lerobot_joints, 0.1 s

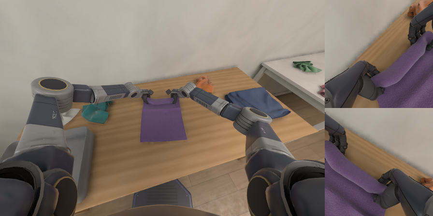R joints 24 66 -87 61 52 -45 38, 652 -81 820, -3 14 -99, 99 16 0, 20, tips 15 30 124, 21 63 125, 4 65 125, -13 60 122, -28 62 109. L joints 23 86 -122 62 79 -25 47, 650 108 819, -3 -14 -99, -98 18 0, 18, tips 15 -31 124, 21 -62 125, 4 -64 125, -12 -59 122, -28 -61 109. Torso joints 569. Base. Head 0 52. Camera 110 0 1424, 62 0 -79, 0 -100 0
{"right_j1.pos": 24.1, "right_j2.pos": 65.7, "right_j3.pos": -86.9, "right_j4.pos": 60.7, "right_j5.pos": 52.0, "right_j6.pos": -45.5, "right_j7.pos": 38.4, "right_grip.pos": 20, "right_thumb_x.pos": 15.4, "right_thumb_y.pos": 29.6, "right_thumb_z.pos": 123.7, "right_index_x.pos": 21.0, "right_index_y.pos": 63.2, "right_index_z.pos": 125.3, "right_middle_x.pos": 4.2, "right_middle_y.pos": 65.4, "right_middle_z.pos": 125.1, "right_ring_x.pos": -12.5, "right_ring_y.pos": 60.1, "right_ring_z.pos": 121.6, "right_little_x.pos": -27.9, "right_little_y.pos": 62.2, "right_little_z.pos": 109.0, "left_j1.pos": 22.8, "left_j2.pos": 85.9, "left_j3.pos": -122.2, "left_j4.pos": 62.0, "left_j5.pos": 79.2, "left_j6.pos": -25.0, "left_j7.pos": 47.3, "left_grip.pos": 18, "left_thumb_x.pos": 15.2, "left_thumb_y.pos": -30.5, "left_thumb_z.pos": 123.9, "left_index_x.pos": 20.9, "left_index_y.pos": -62.4, "left_index_z.pos": 125.3, "left_middle_x.pos": 4.2, "left_middle_y.pos": -64.0, "left_middle_z.pos": 125.4, "left_ring_x.pos": -12.3, "left_ring_y.pos": -58.7, "left_ring_z.pos": 121.9, "left_little_x.pos": -27.6, "left_little_y.pos": -60.9, "left_little_z.pos": 109.5, "t1.pos": 569.2, "forward.pos": 0.0, "left.pos": 0.0, "turn_left.pos": 0.0, "pan.pos": -0.1, "tilt.pos": 51.7}

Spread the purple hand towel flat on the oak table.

{"right_j1.pos": 23.8, "right_j2.pos": 66.1, "right_j3.pos": -87.7, "right_j4.pos": 59.9, "right_j5.pos": 51.3, "right_j6.pos": -43.7, "right_j7.pos": 39.0, "right_grip.pos": 25, "right_thumb_x.pos": 15.4, "right_thumb_y.pos": 28.0, "right_thumb_z.pos": 124.2, "right_index_x.pos": 21.0, "right_index_y.pos": 65.3, "right_index_z.pos": 125.3, "right_middle_x.pos": 4.1, "right_middle_y.pos": 66.3, "right_middle_z.pos": 125.1, "right_ring_x.pos": -12.5, "right_ring_y.pos": 65.7, "right_ring_z.pos": 121.6, "right_little_x.pos": -27.9, "right_little_y.pos": 67.8, "right_little_z.pos": 109.0, "left_j1.pos": 22.6, "left_j2.pos": 85.8, "left_j3.pos": -122.5, "left_j4.pos": 61.4, "left_j5.pos": 77.1, "left_j6.pos": -23.8, "left_j7.pos": 49.0, "left_grip.pos": 25, "left_thumb_x.pos": 15.2, "left_thumb_y.pos": -28.4, "left_thumb_z.pos": 123.9, "left_index_x.pos": 20.9, "left_index_y.pos": -64.7, "left_index_z.pos": 125.3, "left_middle_x.pos": 4.2, "left_middle_y.pos": -65.4, "left_middle_z.pos": 125.4, "left_ring_x.pos": -12.4, "left_ring_y.pos": -65.9, "left_ring_z.pos": 121.9, "left_little_x.pos": -27.6, "left_little_y.pos": -68.0, "left_little_z.pos": 109.3, "t1.pos": 569.8, "forward.pos": 0.1, "left.pos": 0.0, "turn_left.pos": 0.0, "pan.pos": 0.0, "tilt.pos": 51.7}
